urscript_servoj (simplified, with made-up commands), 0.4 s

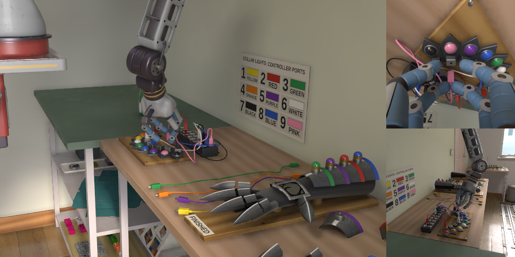R joints 1 67 133 -30 -45 -111, 542 83 75, 34 35 -87, -72 69 -1, 26, tips 18 -21 146, 18 21 147, -18 8 144, -18 -8 144. Torso joints 599. Base. Camera 81 -1144 451, 39 88 -26, 92 -40 1
servoj([0.0143, 1.1607, 2.3290, -0.5227, -0.7868, -1.9410])
rq_move(203)
set_thumb([0.018, -0.021, 0.146])
set_index([0.018, 0.021, 0.147])
set_middle([-0.018, 0.008, 0.144])
set_ring([-0.018, -0.008, 0.144])
set_torso([0.599])
set_base([0.000, 0.000, 0.0000])

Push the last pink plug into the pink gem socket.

servoj([0.0014, 1.1805, 2.3117, -0.4981, -0.7755, -1.9501])
set_middle([-0.020, -0.001, 0.140])
set_ring([-0.018, 0.002, 0.139])
set_base([0.000, 0.000, 0.0001])
